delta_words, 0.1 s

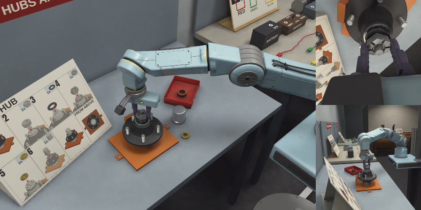R -71 739 744, 0 100 0, 96 0 -29, 35. Base. Camera 1755, 0 69 72, 100 0 0

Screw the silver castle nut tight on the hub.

R right 4 down 2 away 6 cw 25 tipright 1 close 35 B500500500
